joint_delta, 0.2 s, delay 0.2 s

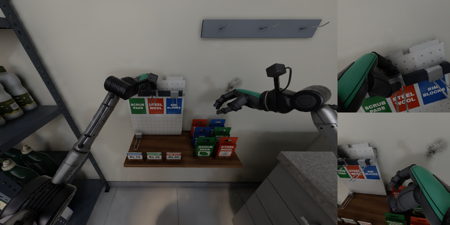R joints 38 46 -4 118 64 -70 52, 555 -192 292, 20 69 -69, 98 -15 14, 20, tips 15 29 124, 24 64 125, 7 64 125, -10 40 66, -21 39 60. L joints 58 17 -27 99 16 -62 42, 693 72 307, 54 -36 -76, -83 -8 -55, 11, tips 16 -32 124, 24 -59 126, 6 -58 126, -10 -43 55, -22 -42 50. Torso joints 198. Base. Head 0 22. Camera 173 0 516, 84 0 -54, 0 -100 0

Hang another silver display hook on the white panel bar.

R502499498498500500499501t500500500i500500500m500500500r500500500l500500500 L477503498504489518504489t499489497i499506498m500502499r500500500l501501501 B500500500
